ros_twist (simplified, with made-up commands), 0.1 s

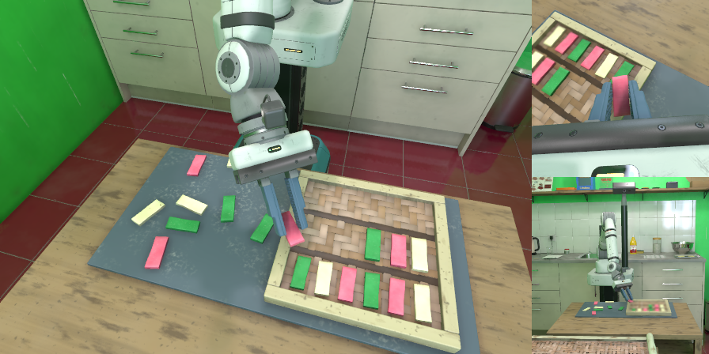R 694 250 859, 56 45 -70, 62 -78 0, 21. Camera 955 308 1242, -64 -23 -73, -31 95 -2

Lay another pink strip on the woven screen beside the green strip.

twist: {linear: {x: -0.036, y: 0.085, z: -0.010}, angular: {x: 0.03, y: 0.00, z: -0.51}}
gripper: {position: 0.017}
